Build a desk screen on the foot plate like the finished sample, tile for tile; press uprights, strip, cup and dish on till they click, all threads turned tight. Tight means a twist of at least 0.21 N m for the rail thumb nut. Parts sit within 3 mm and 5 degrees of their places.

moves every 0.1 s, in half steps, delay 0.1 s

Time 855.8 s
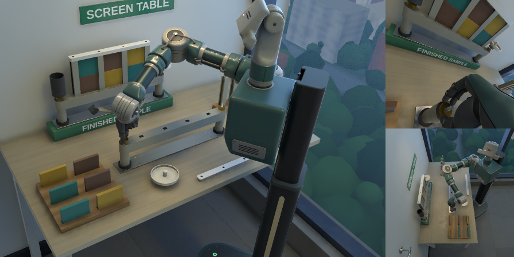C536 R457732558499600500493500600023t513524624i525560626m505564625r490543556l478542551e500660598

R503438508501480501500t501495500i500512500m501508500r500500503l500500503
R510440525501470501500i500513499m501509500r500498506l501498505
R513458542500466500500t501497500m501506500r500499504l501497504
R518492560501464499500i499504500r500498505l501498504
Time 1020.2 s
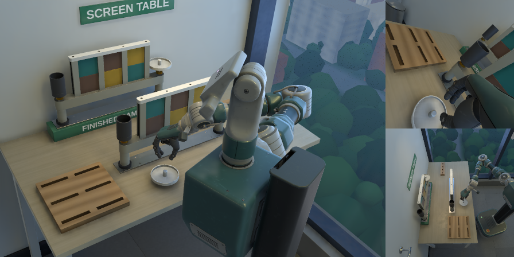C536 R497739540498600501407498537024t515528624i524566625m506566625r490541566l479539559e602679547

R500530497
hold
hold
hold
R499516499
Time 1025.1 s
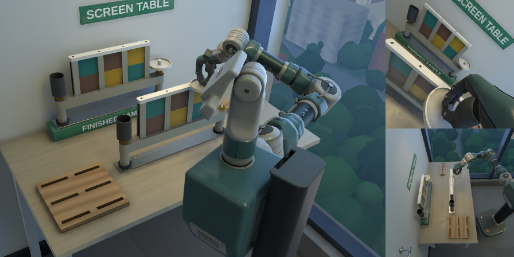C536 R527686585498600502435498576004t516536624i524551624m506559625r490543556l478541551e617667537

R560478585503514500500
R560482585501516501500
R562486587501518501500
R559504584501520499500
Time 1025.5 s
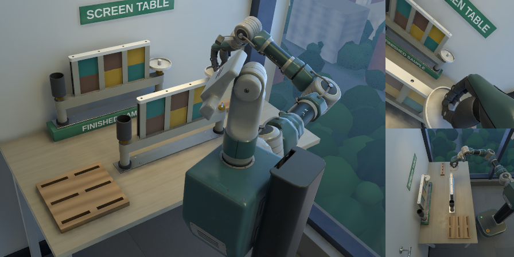C536 R542682606498600502444497583004t516536624i523551624m505559625r490543556l478541551e616667538

R553530578501520499500
R542560561501520499500
R528586537501518499500
R515602516503516500500t498514495
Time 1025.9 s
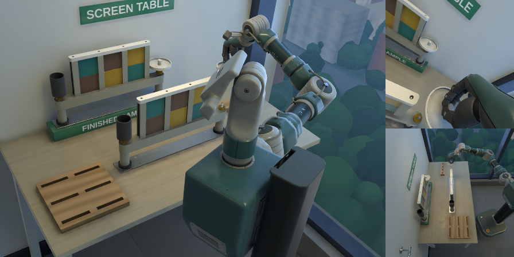C536 R554688622499600502457498590004t516536624i523551624m505559625r490543556l478541551e614668540

R507606504501514501500
R498596496501512501500
R491578492500510500500e501508501
R482552484500506500500e499510504
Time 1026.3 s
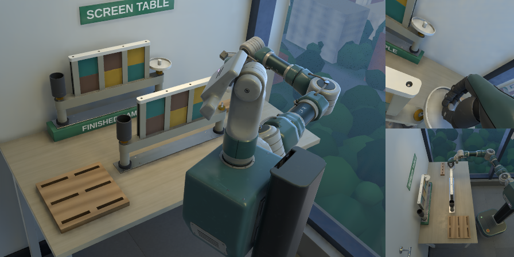C536 R556709625499600502467497594004t515536624i523551624m505559625r490543556l478541551e617667537

R472526477e499508504
R475508477
hold
R498498496
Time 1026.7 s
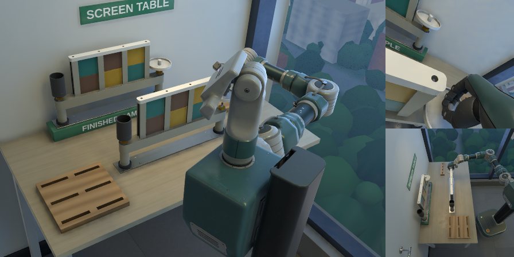C536 R551717622499600502469497595004t515536624i523551624m505559625r490543556l478541551e617668537

hold
hold
Rt498514495i500499500m500487493
hold
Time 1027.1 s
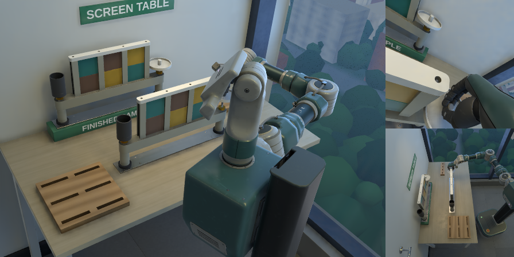C536 R551717622499600502469498595004t515536624i523551624m505559625r490543556l478541551e616668537

R498496496
Rt497511496i499500500m501488494
Rt497509497i500501500m501490495
R500496497
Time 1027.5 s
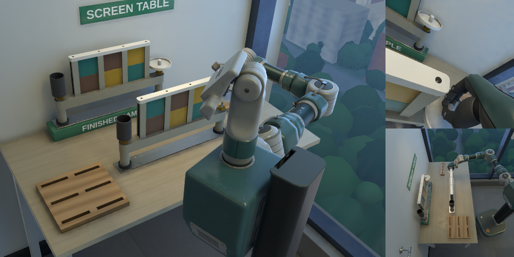C536 R550717622499600502469498595005t515536624i523551624m506559625r490543556l478541551e616668537

hold
hold
R498500493503500500500
R497504489504500498500
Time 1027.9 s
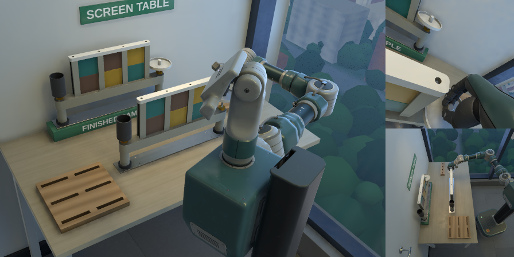C536 R550717622499600502469498595006t514535624i524552624m507559625r490543556l478541551e616668537

R498506487504500498500
R500506492
R501506496t500511497
R500508497
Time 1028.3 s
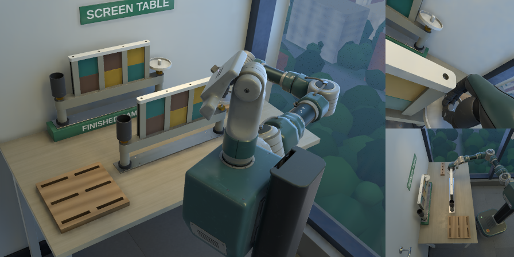C536 R550718620500600505469495595006t514535624i524552624m507559625r490543556l478541551e617668537

R500510497
R500510497
R500508497
hold
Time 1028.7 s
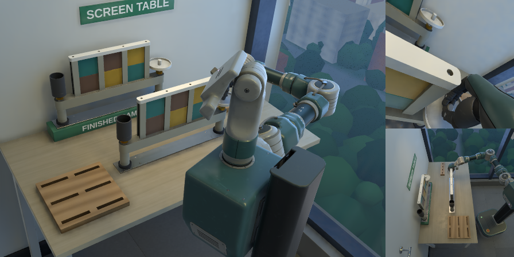C536 R550721621500600505469496595006t514535624i524552624m507559625r490543556l478541551e617668537

hold
hold
R500506497499500499500t500513496i499498500m499489495
R499514499496500499500t501516494i499497499m498487494
R499520499t501517494
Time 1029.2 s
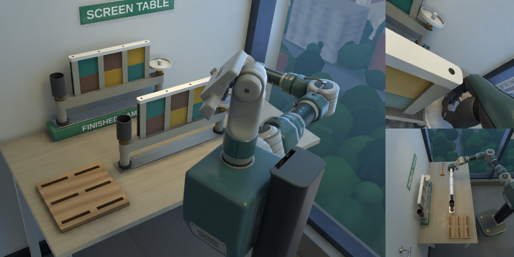C536 R550721621500600505469496595006t514535624i524552624m507559625r490543556l478541551e617668537

R500526497t502519493i499497499m499486493
R503530497t502521492i499497499m500485493
R501534499t503523490i499496498m500484492
R501534499i498492496m499488495
